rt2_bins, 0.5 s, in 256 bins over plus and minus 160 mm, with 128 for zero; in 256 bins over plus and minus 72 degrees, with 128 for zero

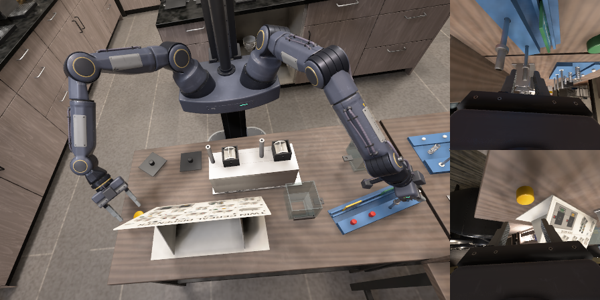R 605 -411 85, 55 45 -71, -64 77 0, 66. L 648 570 93, 18 72 -67, -97 24 0, 35. Base. Camera 896 22 832, -56 -7 -83, 6 99 -13

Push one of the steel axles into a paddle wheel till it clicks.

0 128 128 128 128 128 128 101 128 127 127 128 128 128 255 128 128 128
